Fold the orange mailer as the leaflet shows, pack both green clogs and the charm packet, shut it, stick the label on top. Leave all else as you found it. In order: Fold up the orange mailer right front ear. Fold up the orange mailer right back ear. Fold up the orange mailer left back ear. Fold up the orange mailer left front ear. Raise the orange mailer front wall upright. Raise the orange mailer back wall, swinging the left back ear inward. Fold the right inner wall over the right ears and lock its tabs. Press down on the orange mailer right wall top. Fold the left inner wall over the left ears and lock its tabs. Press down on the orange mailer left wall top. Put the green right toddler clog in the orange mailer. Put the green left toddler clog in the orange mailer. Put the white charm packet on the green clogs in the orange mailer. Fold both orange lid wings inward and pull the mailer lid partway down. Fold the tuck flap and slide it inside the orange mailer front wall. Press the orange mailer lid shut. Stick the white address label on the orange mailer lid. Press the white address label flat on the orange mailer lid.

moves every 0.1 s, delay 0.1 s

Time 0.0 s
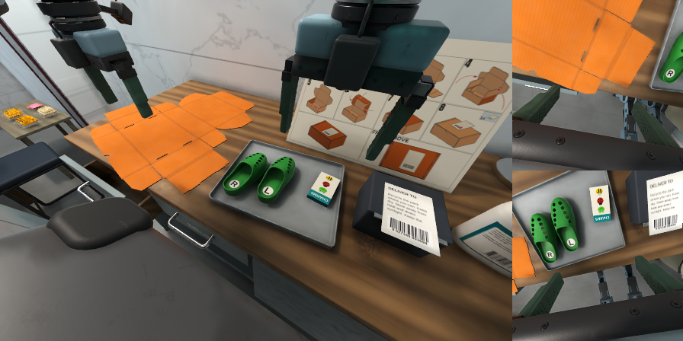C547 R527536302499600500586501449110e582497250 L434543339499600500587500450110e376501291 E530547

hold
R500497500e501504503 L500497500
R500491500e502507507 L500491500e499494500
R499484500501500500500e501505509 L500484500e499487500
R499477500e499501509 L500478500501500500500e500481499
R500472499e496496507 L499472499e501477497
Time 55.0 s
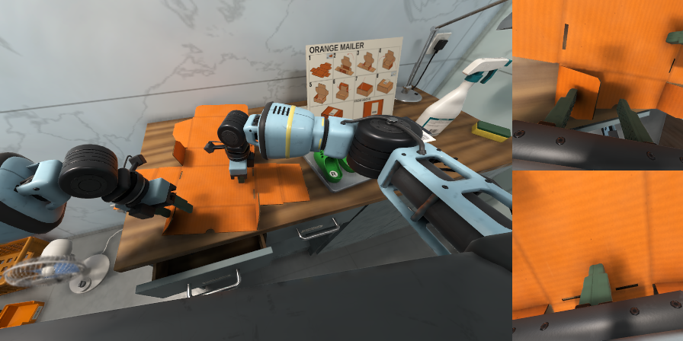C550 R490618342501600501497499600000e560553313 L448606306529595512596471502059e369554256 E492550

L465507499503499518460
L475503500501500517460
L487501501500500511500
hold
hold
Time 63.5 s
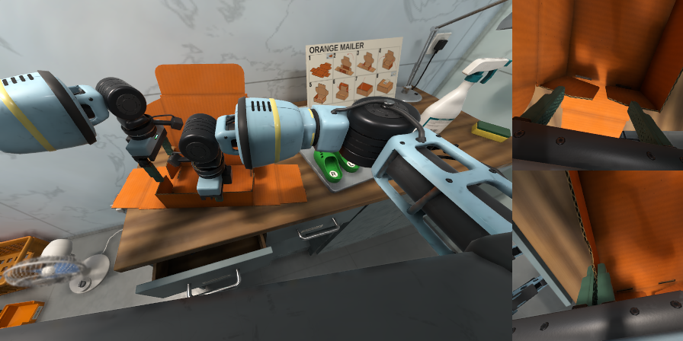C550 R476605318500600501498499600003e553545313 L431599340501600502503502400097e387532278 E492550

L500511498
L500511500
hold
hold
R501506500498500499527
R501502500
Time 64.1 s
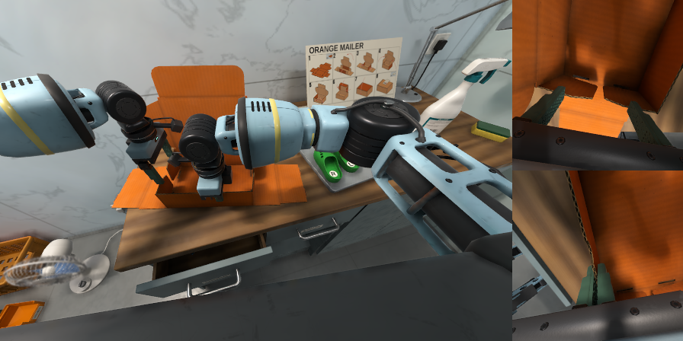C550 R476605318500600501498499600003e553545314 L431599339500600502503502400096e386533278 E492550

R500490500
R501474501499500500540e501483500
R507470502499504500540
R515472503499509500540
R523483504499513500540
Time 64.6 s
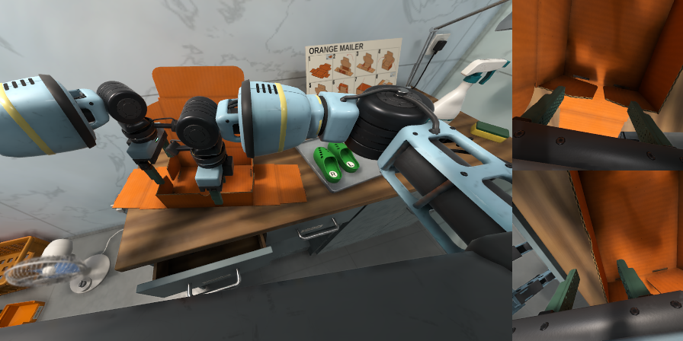C550 R479596318500600499503501600065e555540314 L431600340500600502503502400096e386533278 E492550

R528491506499517500527
R530497506499518500500
R530498506499518500500
R529499506499517500500e530498499
R530501507499517500500e532497497
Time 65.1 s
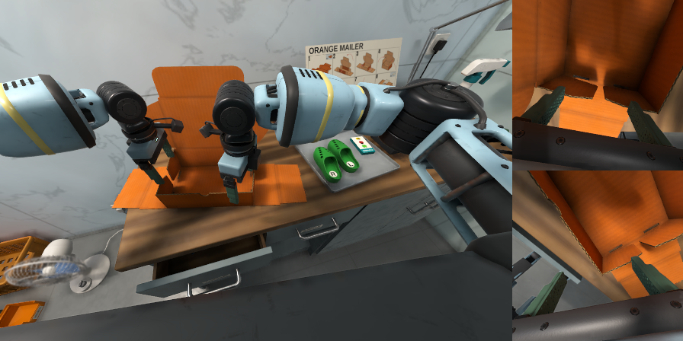C550 R495591320499600498534502594100e570538314 L431600339500600502503502400096e386533278 E492550

R531502510499518500500e531499496
R531503512498518500500e531501494
R531506513498517500500e531504493
R531506515499517500500e530503492
R530509516499518500500e527505492 L500511500498501500500
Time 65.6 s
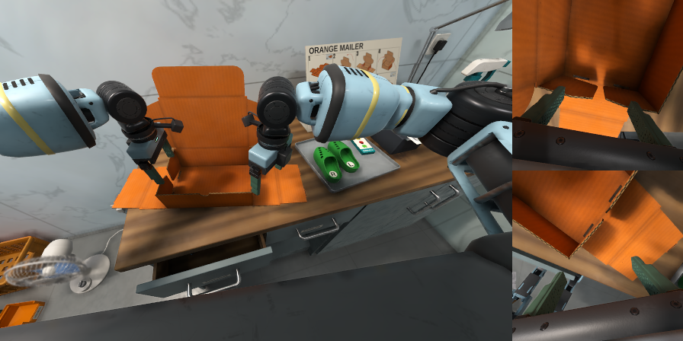C550 R512593325497600497563504577100e587538311 L431600340500600502503502400096e386533278 E492550

R528509517499518500500e524505492
R526511517499518500500e521505492
R523512516499518500500
R518513515499517500500
R513515513499517500500
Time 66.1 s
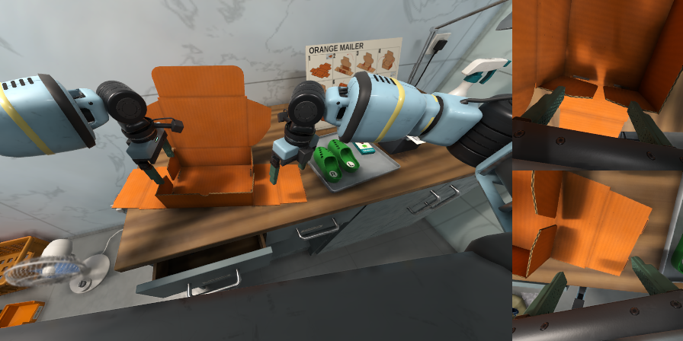C550 R527598333496600496586506551100e600541307 L431600339500600502503502400096e386533278 E492550

R510520512499518500500
R508525511499517500500
R506527510500516500500
R504527509500514500500
R502521507500511500500
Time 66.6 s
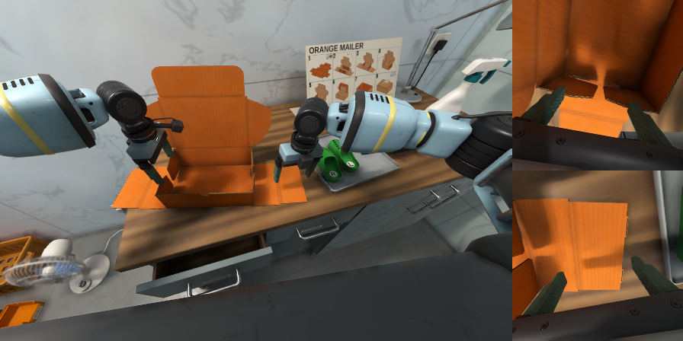C550 R532610339494600497598506521100e603547305 L431599339500600502503502400096e386533278 E492550

R500515504500507500500e499504500
R499511503500503501500e499502501
R499509502
R500508501
R500506501
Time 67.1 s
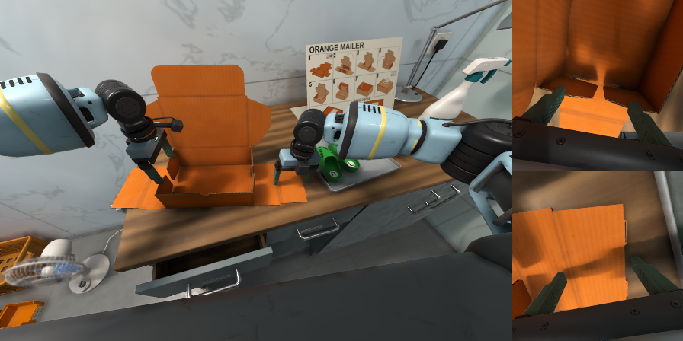C550 R533617340493600497599507511100e603550305 L431599339500600502503502400096e386532278 E492550

hold
hold
R498503500499500499500 L499511500497500500493
R496502500499500498500 L499512499496500500500
R494502500
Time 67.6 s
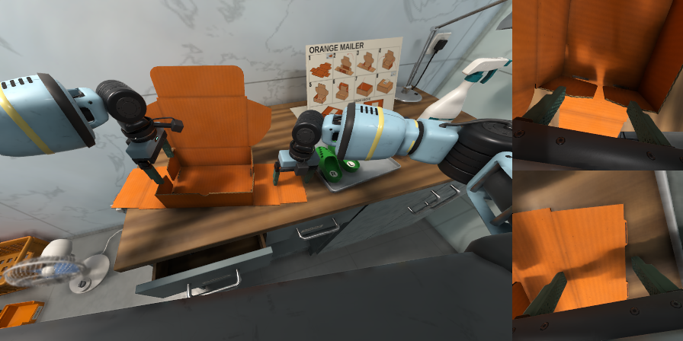C550 R532618340495600497599505511100e602550305 L431599339500600501503501400089e386532278 E492550

R493502500
R493502500
R494501501500500501500
R495501501504501501500
R495500502508502502500
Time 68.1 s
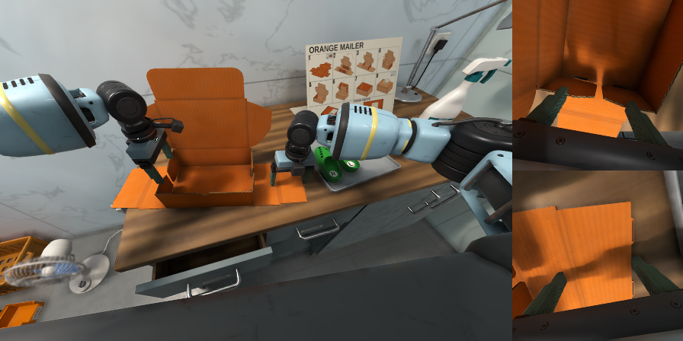C550 R530618340496600498599504511101e599550306 L431599339500600501503501400089e386533278 E492550

R495498502511503502500
R496497503514505502500
R495495504514507505500
R495492504513508508500
R495489503508505511500e516497491
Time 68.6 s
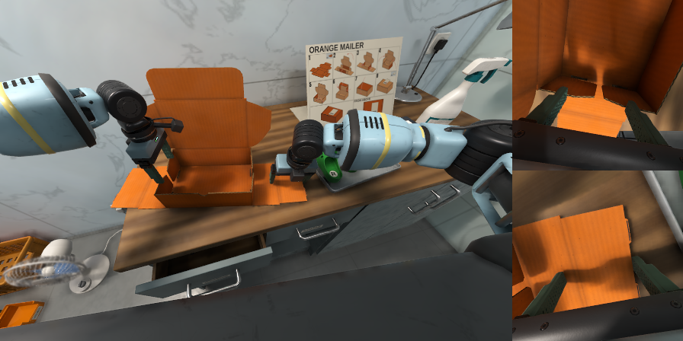C550 R529616341493598521600506501101e603550304 L431599339500600500503500400089e386533278 E492550

R495487502502501513500
R494485501500499515500 L500511500
R494485499499498516500
R493483499499498517500
R492484500498498518500
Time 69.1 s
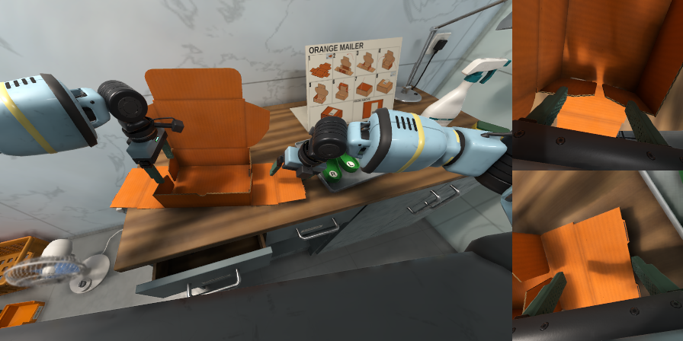C550 R528609341470592525595531500101e613550298 L431600339500600500503500400089e386533278 E492550

R491486500497497517500
R491488500496496517500
R490490500496496516500
R489491500497497516491
R489483500497498517500
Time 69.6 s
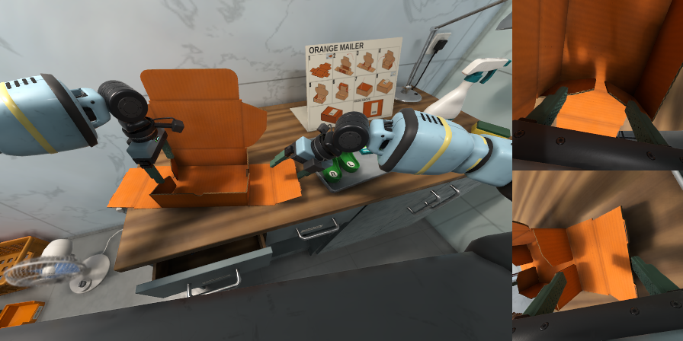C550 R525602341444581518582557502101e621552292 L431600339500600500503500400089e386533278 E492550

R488475500496497516485e506500495
R486471500496496511500
R483471500497497506488
R479474500497497502500
R474477500497496500491
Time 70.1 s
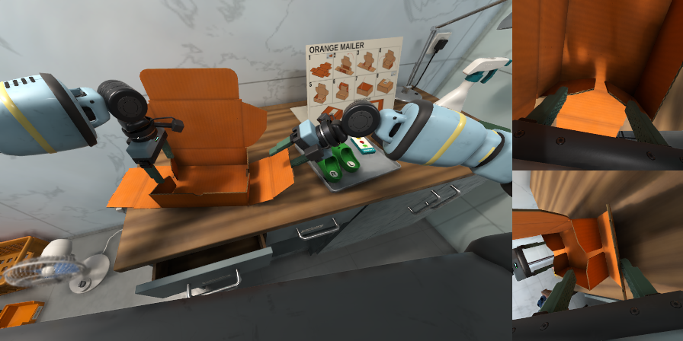C550 R519588340429569511570572502069e622551291 L431599339500600500503500400089e386533278 E492550

R469481500497496500500
R464484500497497500500
R461489499496497500500e469494521
R459493499496496500500e466495520
R460499500497497501500e467498517
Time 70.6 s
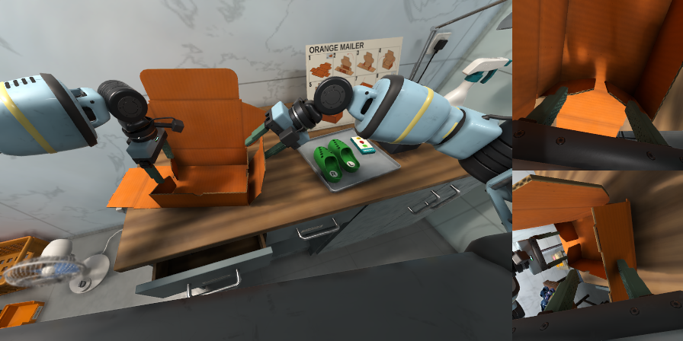C550 R500579340429570501570571502060e608548302 L431600339500600500503500400089e386533278 E492550

R462504500
R468509500
R475511500
R483512500
R489512500500500500480
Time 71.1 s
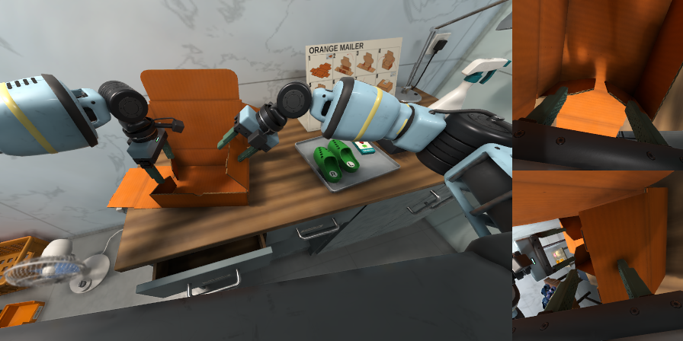C550 R483582339428570498570572502060e593549309 L431600339500600500503500400089e387533278 E492550

R496515501500500498500
R501519501500500496464
R504518501500500492500
R506516501500500488473
R508514501501500484500
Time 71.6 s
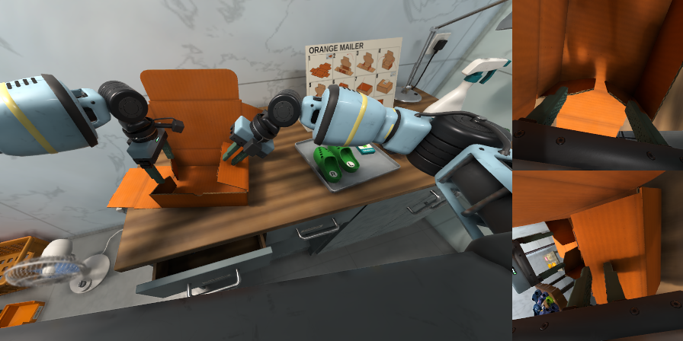C550 R483590339435576499576565502013e589550310 L431600339500600500503500400089e386533278 E492550

R508510501501500482500e483480506
R506507501500500481500e478478506
R503504501500500481500e472480506
R500502501501500481500e468481505
R500502501501500481500
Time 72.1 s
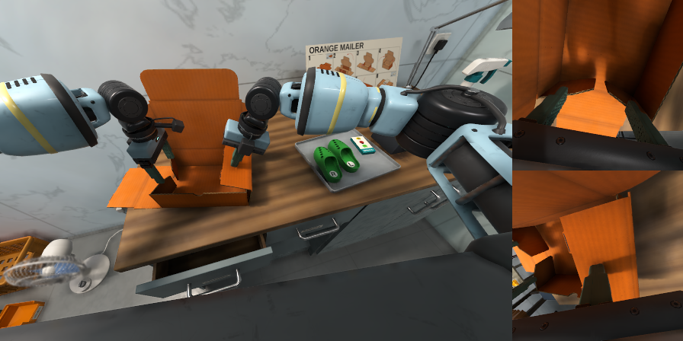C550 R486593339464593499593536502000e579540313 L431600339500600500503500400089e387533278 E492550

R500500501501500481500
R500500501501500482522
R504500501501500484500
R510500502500500487540
R512500502500500490529
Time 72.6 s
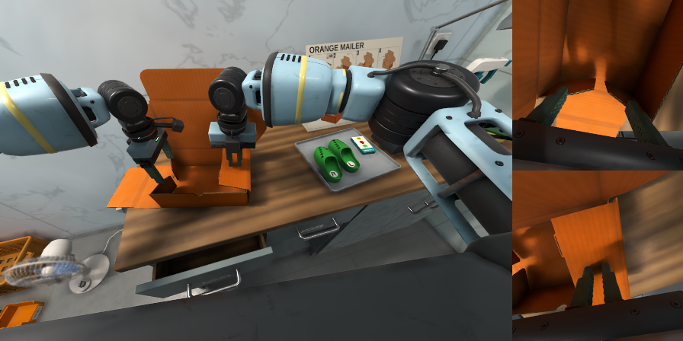C550 R488592339497600501600503503022e562532314 L431599339500600500503500400089e387533278 E492550

R512500502500500493537
R512500502500500496500
R512500501500500499531
R512500501e511495500
R511501501500500500518
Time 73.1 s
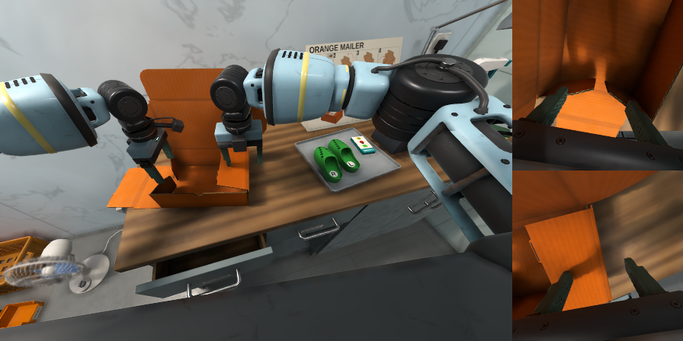C550 R495592339505600500600495502087e563530314 L431599339500600500503500400089e386533278 E492550

R509502501
R506502501
R502503501500500500500
R500505501500500501500
hold
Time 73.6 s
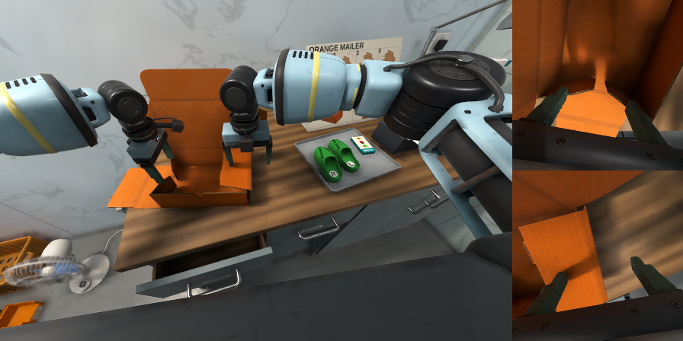C550 R498593340504600501600496502098e567530313 L431600339500600500503500400089e387533278 E492550

hold
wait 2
R499502502
R498502502
hold
hold
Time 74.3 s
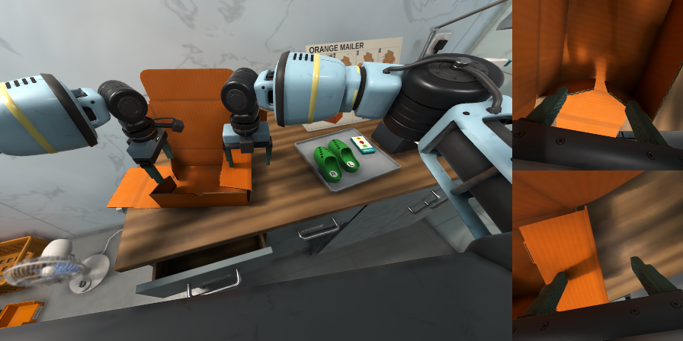C550 R498593340504600501600496503098e567530314 L431600339500600500503500400089e387533278 E492550

R500501502
hold
R498503502 L499510499499501500497
R490513502500500502500 L498511499
R482523502500501504497 L496510500
R485521501 L495510500
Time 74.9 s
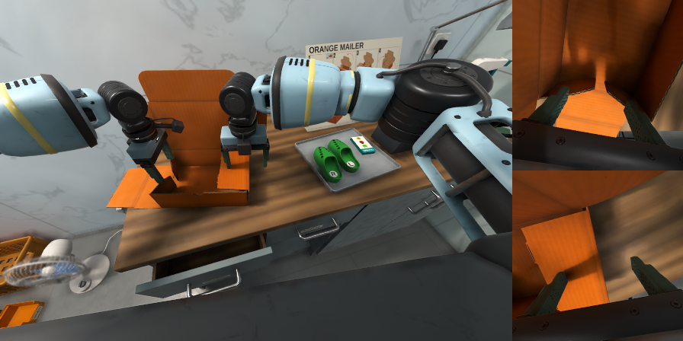C550 R495597340501600501600499503098e566532314 L431600339500600500502500400085e386533278 E492550

R490513501500500500479 L494510500499500500500
R493511501 L493511499
R495512501500500500481 L493511499
R497512501
R500512501500500500493
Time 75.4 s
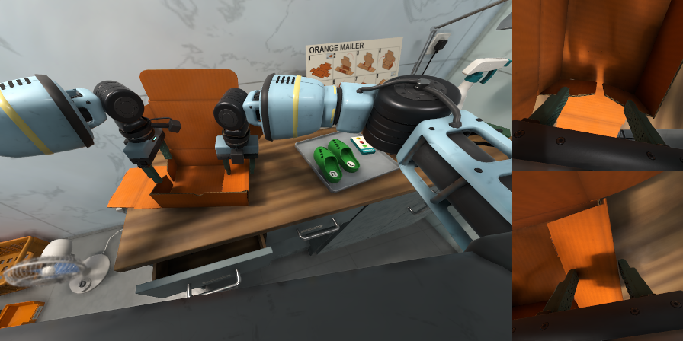C550 R490604340500600501600500502062e562537314 L429600339501600500502500400085e385533277 E492550

R500517501
R501522501499500499497e498508500
R501525500
R502523500500500499493
R504515501
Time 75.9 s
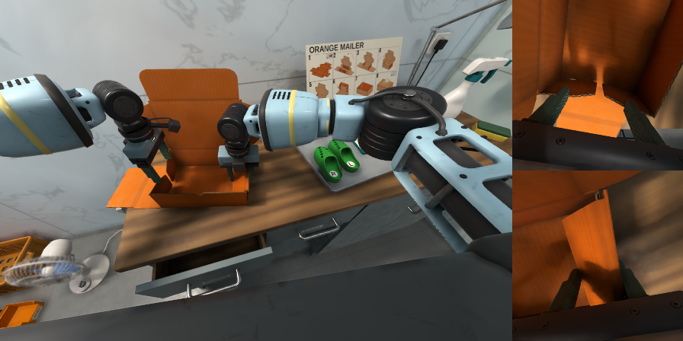C550 R491614340500600500600500502047e561541314 L429599339501600500502500400085e385533277 E492550

R506507501500500500487
R506503502
R506501501500500500490
R507501501500500499490
R506502501500500498490
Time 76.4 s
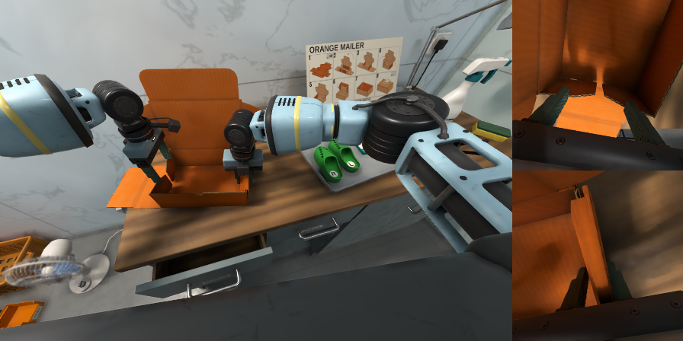C550 R493616340498600500600502502028e564544314 L429599339501600500502500400085e385533277 E492550

hold
hold
R503502501500500498490
R503502501500500498490
R501502501500500498491
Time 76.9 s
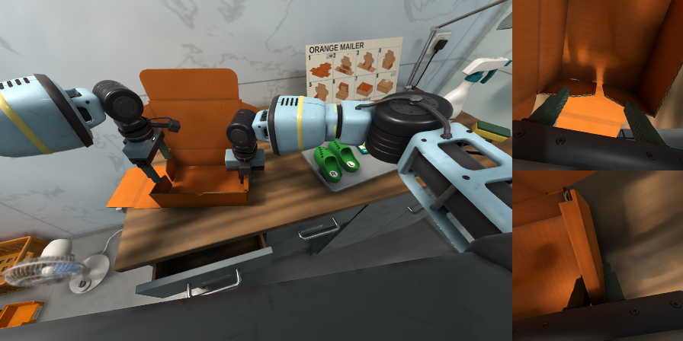C550 R494616340498600500600502502017e565543314 L429599339500600500502500400085e385533277 E492550

R501502501500500498492
R500502501500500498493
R499502501500500498493
R498502501500499499495
R498502501500499500495
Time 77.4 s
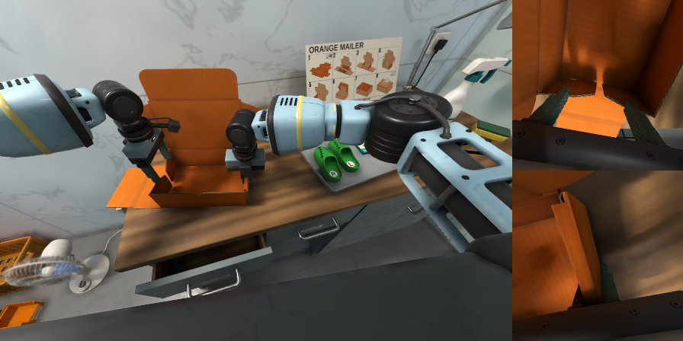C550 R495616340500600500600500502010e565543314 L429599339500600500502500400085e385533277 E492550

R498502501500500500495
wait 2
R498505501500500500507
R498508501
R498511501
R498513501
R498513501
R498512500499499500507
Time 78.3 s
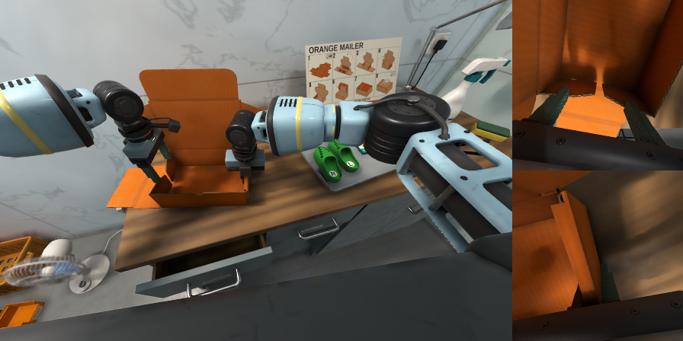C550 R495617341500600501600500502011e564544315 L429600339500600500502500400085e385533278 E492550

hold
hold
hold
hold
R499504501499500500516
R499498501
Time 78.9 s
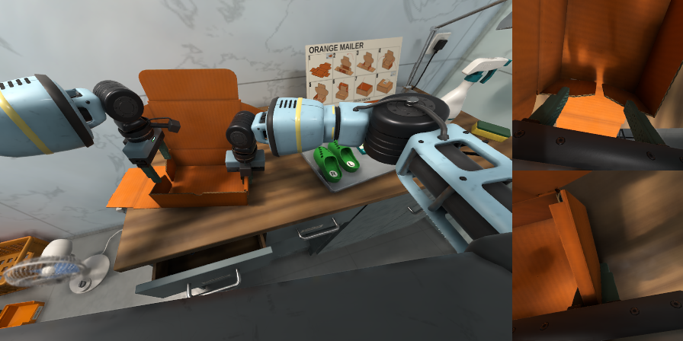C550 R495617341500600501600500502010e564544314 L429600339500600500502500400084e385533278 E492550

R498486501e501490500
R499474501e502482500
R500465501500500499500 L498511500
R500460501500500498504
R501462501500500494500
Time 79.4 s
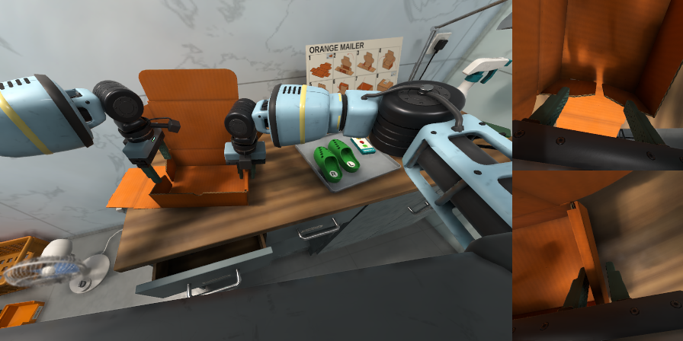C550 R495607341501600500600499502026e565538314 L429600339500600500502500400084e385533277 E492550

R502470500500500490500
R505485500500500491500
R508500501500500494500
R506509502
R502512501e500501500
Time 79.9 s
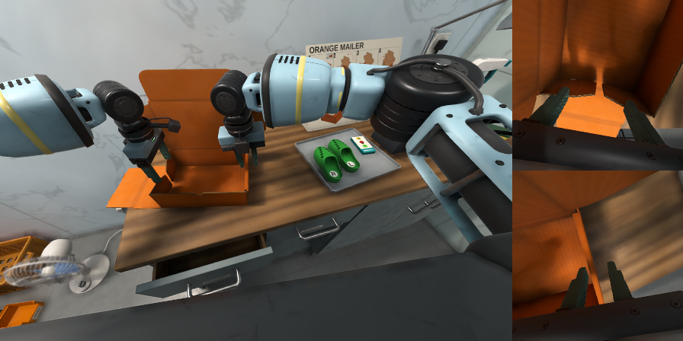C550 R498595340513599501599487502030e562531314 L429600339500600500502500400084e385533277 E492550

R500512501e500502500
R500514501
R500517501
R501517501
R501518501
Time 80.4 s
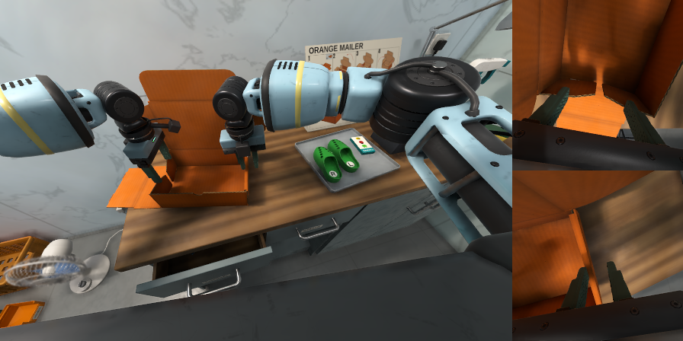C550 R498597341513599501599487502029e562531314 L429600339500600500502500400084e385533278 E492550

hold
hold
R501514501 L499503500
R501512501 L498495499499499500476
R501511501 L495490497499496499500e496491495
L492487495499491499500
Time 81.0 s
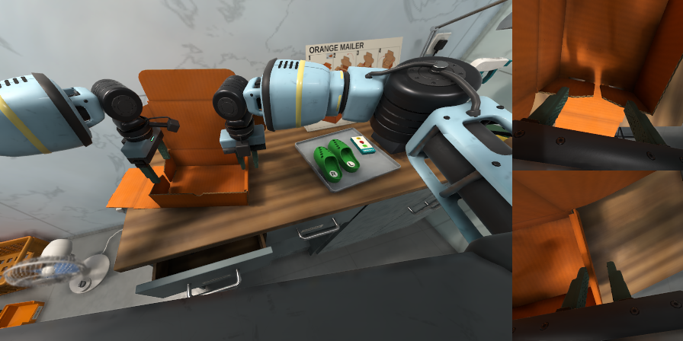C550 R498597340513599501599487502029e562531314 L429598338500600499504499400079e385533277 E492550

R501511501 L488488493499486500500
L486489491499484499500
L484492492499483499500
L482497495498482499540
L480502497498482499500
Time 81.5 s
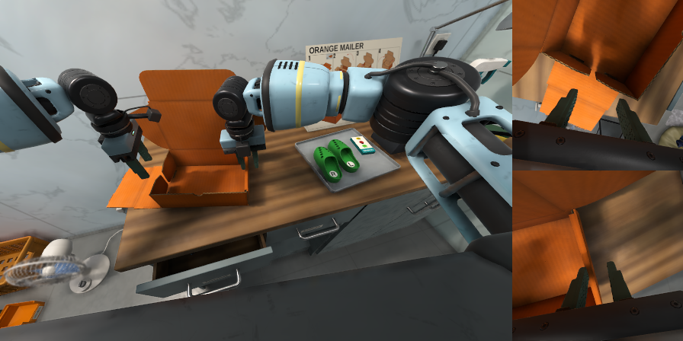C550 R498597341513599501599487502030e562531314 L422592333502600498532497405060e380529271 E492550

L477504498498482499500
L476506499498482499500
L475508499498482499500e492501490
L475509499498483499500
L476509500499483499500
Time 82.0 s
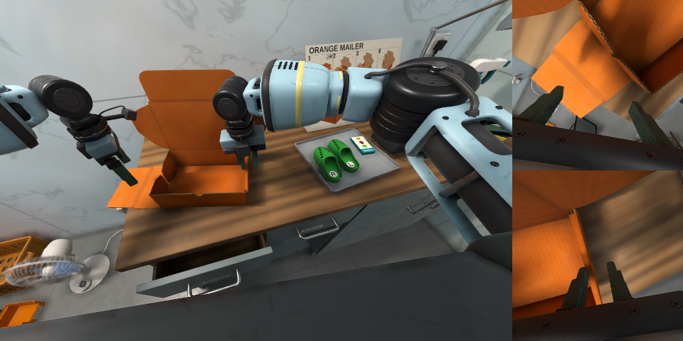C550 R498597341513599501599487502030e562532314 L409595332506600496562493422100e375531266 E492550

L478512500498482499500
L480512500498482499500
L484512501499483499500
L488513501499483499500
L490515503498482500500
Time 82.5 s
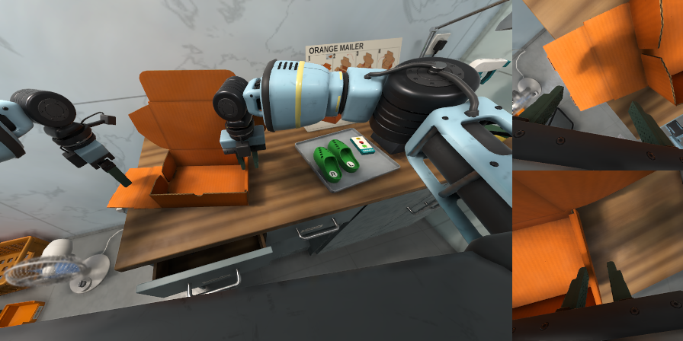C550 R498597341513599501599487502030e562532314 L398600331509600496584490447100e371534261 E492550

L492517505498482499500e501503502
L494520507498483499500
L495522508499483499500
L497522509499484499500
L498520509499486499500
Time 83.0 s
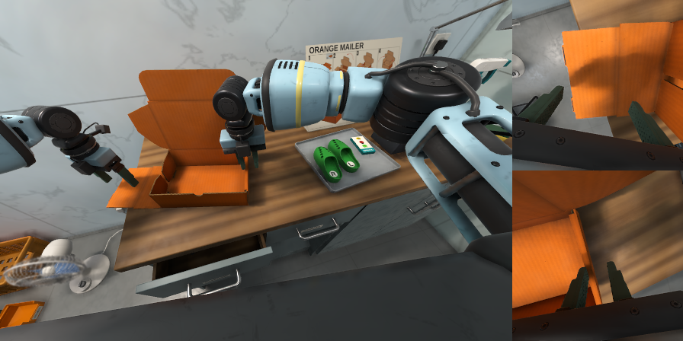C550 R498597341513599501599487502030e562531314 L394610333512599496597488479100e372537263 E492550

L499516508499489500500
L499512505499493500500
L500510503500496500500
L500510502
L500508501
